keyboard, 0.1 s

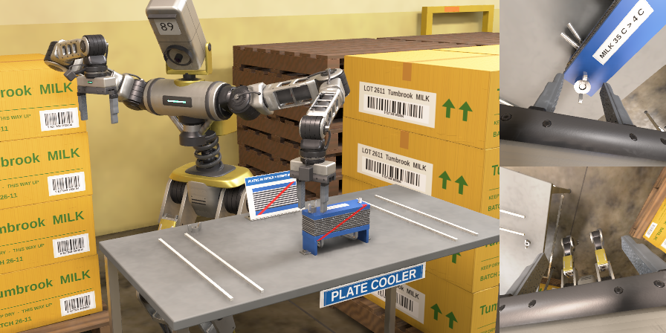R -448 330 1879, 0 100 0, -85 0 52, 110. L 156 529 1624, 0 100 0, 82 0 -58, 55. Base. Camera 658, 0 25 97, 100 2 0

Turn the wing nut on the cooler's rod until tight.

L> x40
